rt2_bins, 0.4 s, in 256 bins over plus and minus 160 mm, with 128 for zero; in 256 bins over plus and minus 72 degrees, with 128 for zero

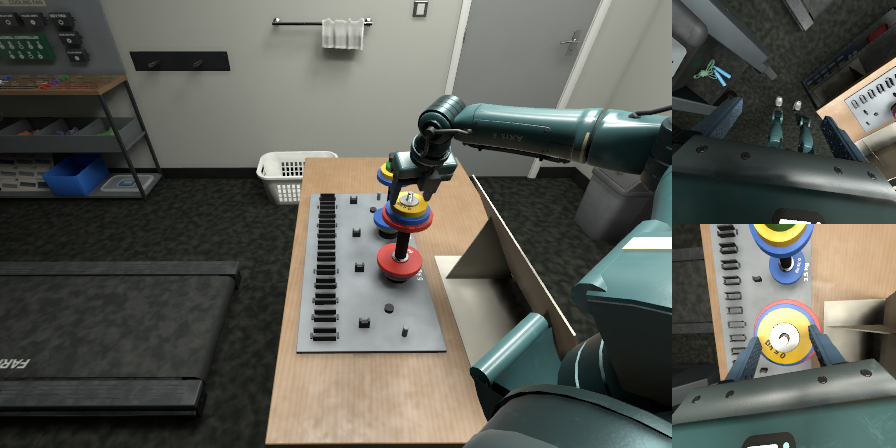R 481 -528 259, 31 -15 -94, -43 -90 0, 66. L 547 180 496, 0 0 -100, 0 -100 0, 110. Base. Head -36 39. Camera 99 -51 657, 63 -46 -63, -59 -81 0

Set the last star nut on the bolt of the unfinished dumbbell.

0 126 126 154 128 130 130 102 128 128 128 128 128 128 0 128 128 128 128 128
